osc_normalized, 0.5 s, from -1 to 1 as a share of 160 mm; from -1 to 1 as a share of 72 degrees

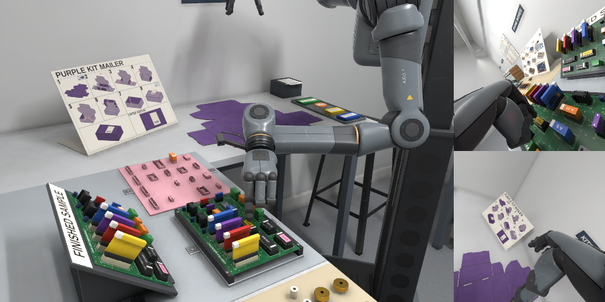R 508 -196 1239, 0 0 -100, 100 0 0, 96, tips 17 -13 122, 29 106 123, 6 107 125, -18 107 121. L 293 579 912, -9 40 -91, 26 -88 -41, 0, tips 23 -43 81, 23 -47 124, 6 -44 75, -13 -40 67. Base. Camera 159 1225 1342, 26 -88 -41, -96 -28 0

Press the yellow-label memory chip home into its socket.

[0.000, 0.000, 0.000, 0.000, 0.000, 0.000, -1.00, 0.000, 0.000, 0.000, 0.000, 0.000, 0.000, 0.000, 0.000, 0.000, 0.000, 0.000, 0.000, 0.002, -0.003, -0.078, -0.007, -0.002, 0.000, 1.00, 0.000, 0.000, 0.000, 0.000, 0.000, 0.000, 0.000, 0.000, 0.000, 0.000, 0.000, 0.000, 0.000, 0.000, 0.000]
